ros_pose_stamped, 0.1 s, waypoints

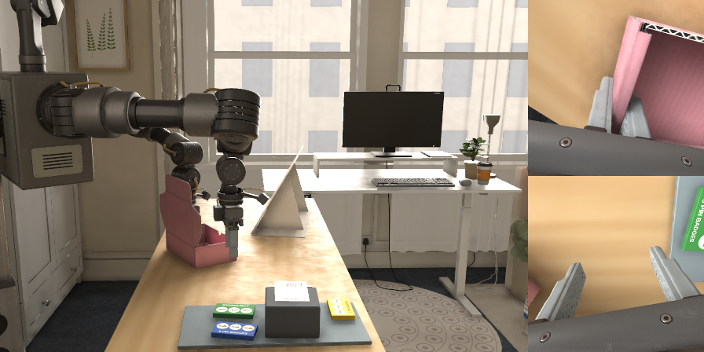R 418 -365 126, 0 0 -100, -42 -91 0, 70. L 507 43 25, 0 0 -100, -6 -100 0, 9. Base. Camera -329 -1518 603, 58 79 -20, 80 -59 0
right_pose: {position: {x: 0.4181, y: -0.3651, z: 0.1259}, orientation: {x: -0.976, y: 0.217, z: -0.002, w: 0.000}}
right_gripper: {position: 0.0698}
left_pose: {position: {x: 0.5066, y: 0.0431, z: 0.0250}, orientation: {x: -1.000, y: 0.030, z: 0.001, w: 0.000}}
left_gripper: {position: 0.0088}
base: {forward: 0.0000, left: 0.0000, turn_left: 0.000}

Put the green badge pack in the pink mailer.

right_pose: {position: {x: 0.3852, y: -0.4217, z: 0.1237}, orientation: {x: -0.959, y: 0.284, z: -0.002, w: 0.000}}
left_pose: {position: {x: 0.5068, y: 0.0436, z: 0.0234}, orientation: {x: -1.000, y: 0.029, z: 0.003, w: -0.007}}
left_gripper: {position: 0.0000}
base: {forward: 0.0002, left: 0.0000, turn_left: 0.001}
